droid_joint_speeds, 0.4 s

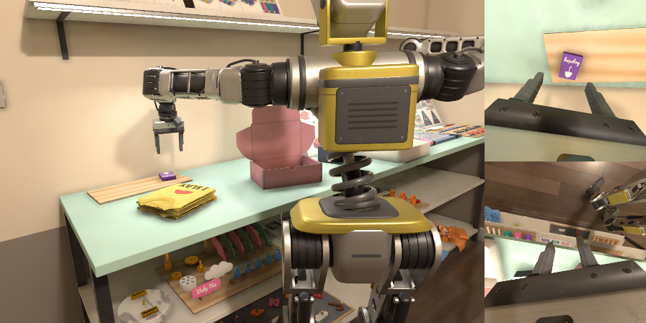R joints 122 67 -107 128 107 -92 -4, 329 -249 246, 0 0 -100, -90 44 0, 41. L joints 99 72 -110 63 94 -70 19, 475 583 133, 17 9 -98, -46 89 0, 78. Torso joints 438. Base. Camera -764 200 387, 97 8 -24, 7 -100 -4

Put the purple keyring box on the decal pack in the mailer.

[0.00, 0.01, 0.00, 0.00, 0.00, 0.00, 0.00, 0.63, -0.44, -0.28, 0.08, -0.62, 0.29, 0.27, -0.36, 0.29, 0.001, 0.000, 0.000, 0.000]
